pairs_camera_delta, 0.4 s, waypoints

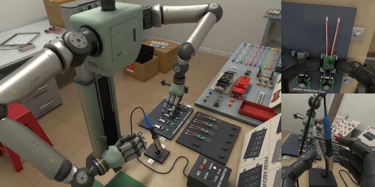R -15 171 783, 75 -48 46, 55 5 -83, 38, tips 0 -29 145, 23 27 146, 0 27 146, -23 27 147. L 190 65 1121, -1 83 55, 57 -44 69, 26, tips 0 23 129, 23 -103 129, 0 -21 131, -23 -103 129. Base. Camera 711, -4 -82 -57

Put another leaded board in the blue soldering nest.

R: grip=+1 thumb thumb_x=+0 thumb_y=+0 thumb_z=+0 index index_x=+0 index_y=+1 index_z=+0 middle middle_x=+0 middle_y=+0 middle_z=+0 ring ring_x=+0 ring_y=+0 ring_z=+0 | L: position x=-1 y=-12 z=-9 grip=-1 thumb thumb_x=+0 thumb_y=+0 thumb_z=+0 index index_x=+0 index_y=+0 index_z=+0 middle middle_x=+0 middle_y=+0 middle_z=+0 ring ring_x=+0 ring_y=+0 ring_z=+0 | base forward=+0 left=+0 turn_left=+0.0
